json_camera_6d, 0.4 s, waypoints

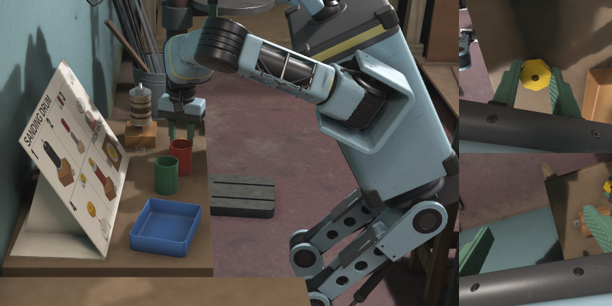R -44 -354 2021, -4 88 47, -1 47 -88, 110. L -123 -27 1957, -4 88 47, -97 -15 21, 34. Camera 929, 4 -88 -47
{"right": {"position": [-0.044, -0.354, 2.021], "rotation": [0.999, 0.044, 0.011, -0.011, 0.473, -0.881], "gripper": 0.110}, "left": {"position": [-0.123, -0.027, 1.957], "rotation": [-0.252, 0.449, -0.857, -0.967, -0.150, 0.206], "gripper": 0.034}}

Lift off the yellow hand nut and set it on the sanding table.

{"right": {"position": [-0.044, -0.354, 2.021], "rotation": [0.999, 0.044, 0.011, -0.011, 0.473, -0.881], "gripper": 0.110}, "left": {"position": [-0.123, -0.020, 1.961], "rotation": [-0.252, 0.449, -0.857, -0.967, -0.149, 0.206], "gripper": 0.024}}
